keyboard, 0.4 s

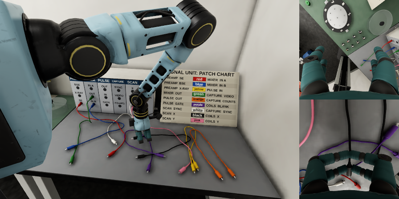R -21 494 521, 4 100 1, 29 0 -96, 0, tips 19 -5 107, 19 6 107, -19 11 107, -19 -11 107. L -662 158 548, 0 100 0, 69 0 73, 112, tips 19 66 131, 19 -66 131, -19 -66 131, -19 66 131. Base. Camera 520, 1 48 88, 100 -3 0

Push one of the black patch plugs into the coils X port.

R> r30 w1 e16
